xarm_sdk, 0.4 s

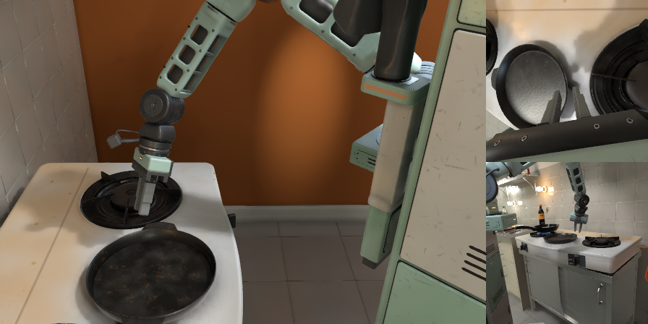R 616 287 901, -10 41 -91, 92 -31 -24, 23. Camera -111 766 1517, 58 -64 -51, -73 -68 2
arm.set_servo_cartesian([615.7, 286.5, 900.7, -165.1, -20.3, 66.0])
arm.set_gripper_position(176)

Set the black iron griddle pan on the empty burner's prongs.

arm.set_servo_cartesian([615.3, 291.2, 896.7, -165.1, -21.3, 68.0])
